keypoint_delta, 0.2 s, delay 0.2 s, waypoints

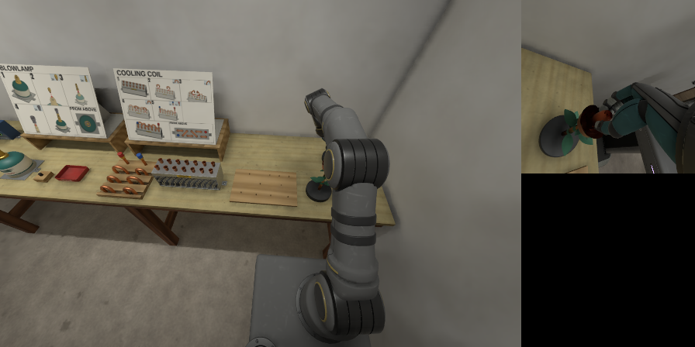R 257 514 459, 0 100 1, 72 1 -69, 14, tips 13 25 104, 20 52 106, 5 52 105. Camera 730, 0 79 61, 100 0 0

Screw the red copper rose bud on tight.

R499499502505501508496500486t499497500i501503500m500503500
